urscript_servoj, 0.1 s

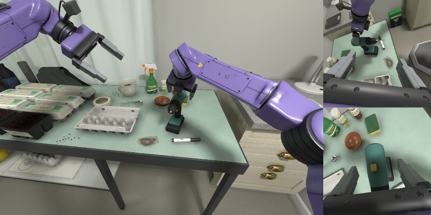R joints 118 9 83 63 58 99 42, 652 -17 210, 55 -2 -84, -27 -95 -16, 89. L joints 148 43 52 65 23 -108 120, 528 214 359, 9 -75 -65, -86 27 -43, 94. Torso joints 558. Camera 137 10 491, 81 9 -58, 11 -99 0
servoj([2.0644, 0.1612, 1.4570, 1.1013, 1.0115, 1.7233, 0.7390]) # right
rq_move(13) # right
servoj([2.5748, 0.7446, 0.9060, 1.1363, 0.3970, -1.8838, 2.1016]) # left
rq_move(0) # left
set_torso([0.558])

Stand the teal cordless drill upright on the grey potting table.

servoj([2.1668, 0.1874, 1.4672, 1.1151, 1.0457, 1.8181, 0.6739]) # right
rq_move(2) # right
servoj([2.5757, 0.7446, 0.9059, 1.1368, 0.3966, -1.8835, 2.1021]) # left
